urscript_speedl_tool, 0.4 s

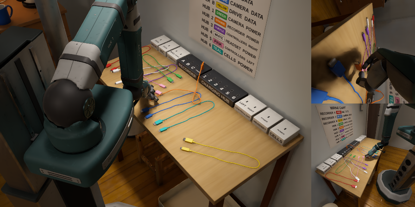R -41 880 989, 60 77 23, -35 -1 93, 3, tips 18 34 107, 19 59 106, 6 44 74. Base. Camera 897, -3 68 73, 100 5 0

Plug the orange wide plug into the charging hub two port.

speedl(in_tool([0.004, 0.021, 0.001, -0.03, 0.01, -0.04]), a=5)
rq_move(244)
set_thumb([0.000, 0.000, 0.000])
set_index([-0.003, 0.004, 0.005])
set_middle([0.000, 0.000, 0.000])
set_base([0.000, 0.000, 0.000])
